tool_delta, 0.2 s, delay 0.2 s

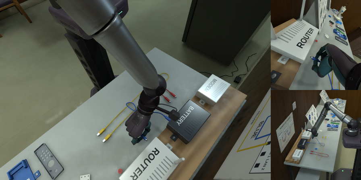R -12 573 133, 12 98 -13, -73 0 -69, 0, tips 18 36 105, 19 56 107, 7 45 62, -10 43 56, -22 42 51. Base. Camera 621, -6 85 53, 100 7 0

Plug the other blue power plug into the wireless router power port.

R503499500t502513493i503487492m500500500r500500500l500500500 B500500500
